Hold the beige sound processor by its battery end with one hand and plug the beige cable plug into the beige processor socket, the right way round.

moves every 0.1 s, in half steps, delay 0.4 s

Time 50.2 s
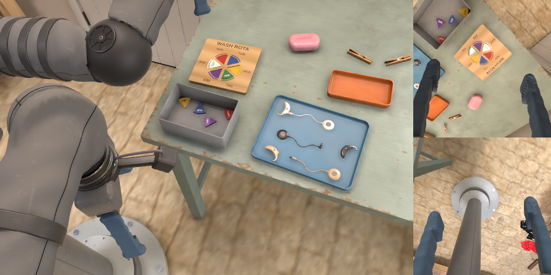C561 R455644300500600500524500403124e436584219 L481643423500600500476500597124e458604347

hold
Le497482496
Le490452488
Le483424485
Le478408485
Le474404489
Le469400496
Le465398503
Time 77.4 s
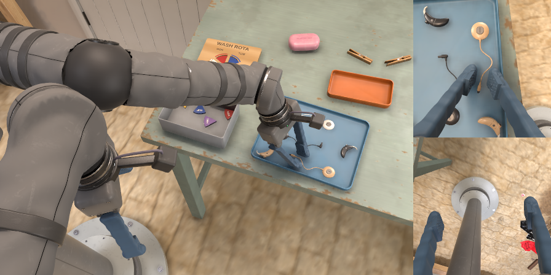C561 R455644300500600500524500403124e436584219 L537713351531593481438505422017e454604335

hold
hold
hold
L500500500505502507500
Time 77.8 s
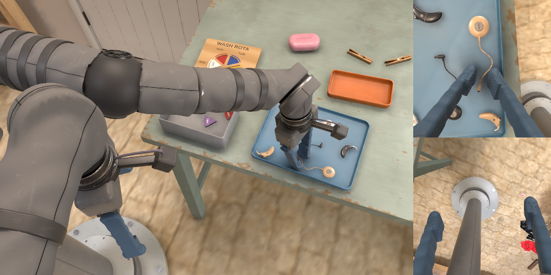C561 R456644300500600500524500403124e436584219 L537714351513599489436500423017e456613339

L497500501513502515500
L496502503518504522500
L496504504519504525500
L496504504520504523500
L495504506515502519500
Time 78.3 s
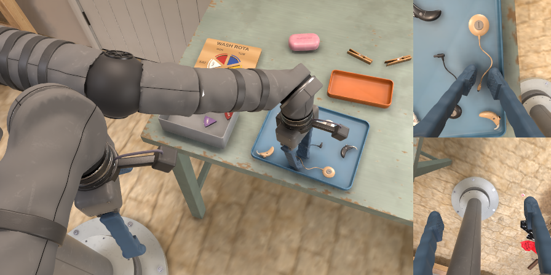C561 R455644300500600500524500403124e436584219 L537714351511599491436500423017e456615340

Le508558584
L496500503504500504500
hold
L499500497500500500495
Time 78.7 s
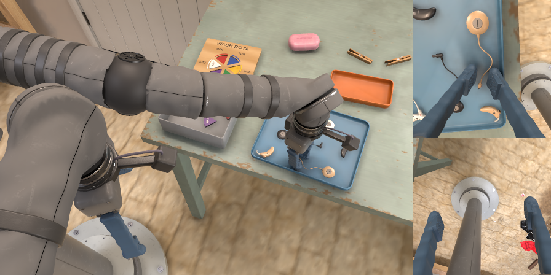C561 R456644300500600500524500403124e436584219 L537714352497600503434500425017e459627352

hold
Le500504509
hold
hold
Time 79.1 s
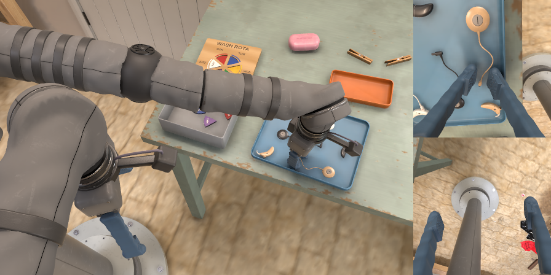C561 R455644300500600500524500403124e436584219 L536714352494600506434501425017e459631358

hold
Le500504509
L500502500e501506512
Le499508515
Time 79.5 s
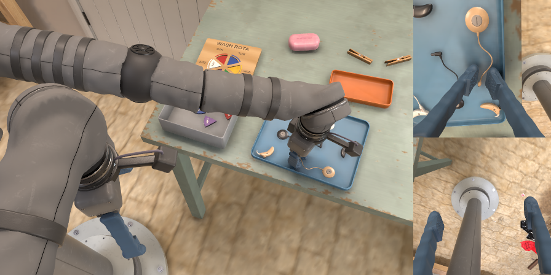C561 R455644300500600500524500403124e436584219 L536714352494600506434500425012e459631358

hold
hold
hold
L500502500500500500488
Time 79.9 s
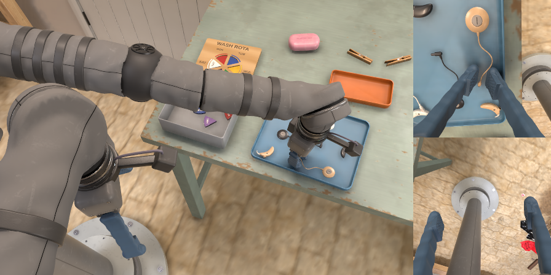C561 R455644300500600500524500403124e436584219 L536715352494600506434500425012e459632359

hold
Le499494488
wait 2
L500500500
hold
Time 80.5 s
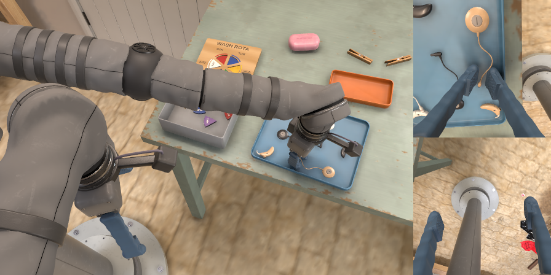C561 R455644300500600500524500403124e436584219 L536715352494600506434500425010e459632360

hold
R515510514503516499460 L500494500e500484478
R531522528506534496460 L498486499498500499500
R549538544510554494460 L498480499489500499500
R558548553512564493500 L497480501481502497500
R566556561514570494460 L498482504471504495500
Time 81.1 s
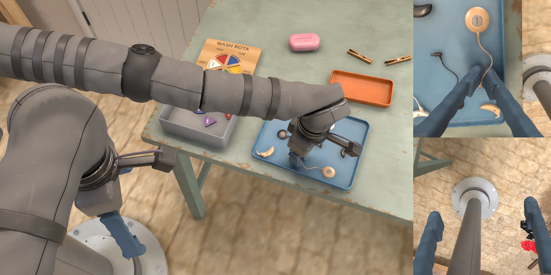C561 R456644300500600500524500403124e436584219 L536715352494600506434500425002e459631358

R567560562516572495460 L499480502463504493500
R568562560518574495460 L500480500458504490500e505458507
R567564562520572496460 L500480500455504491500e505472521
R569564563521572497460 L499482502455504491500e506486528
